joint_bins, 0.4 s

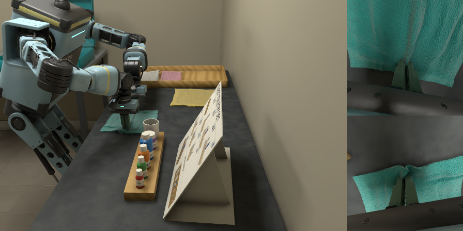R joints 103 57 -103 118 -107 73 -23, 410 -262 16, 1 0 -100, -100 4 -1, 4. L joints 97 2 -95 88 73 -83 -5, 415 -72 17, 1 -2 -100, -100 5 -1, 4. Torso joints 432. Base. Camera 736 -1515 624, -9 91 -40, 100 9 -2

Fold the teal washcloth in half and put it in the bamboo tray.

140 133 138 137 143 143 127 3 138 130 139 137 138 115 131 6 128 128 128 128
